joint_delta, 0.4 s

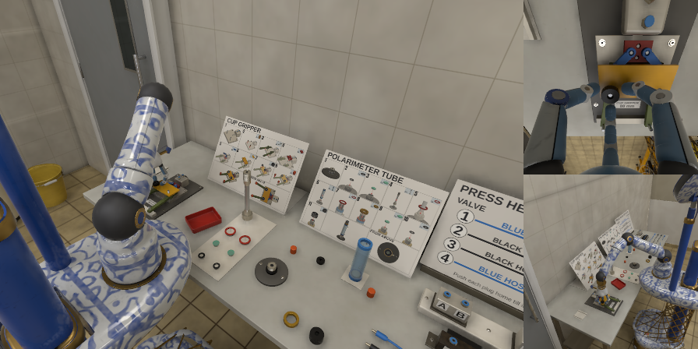R joints -28 55 33 88 -37 48 -165, 399 401 864, 1 0 -100, -50 -87 0, 37, tips 0 -27 147, 23 13 146, -22 13 146. Torso joints 583. Base. Camera -168 -576 1631, 66 49 -57, 61 -79 2

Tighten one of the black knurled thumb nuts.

R499500499499501500504490t500505500i496498500m504498500 B500500500
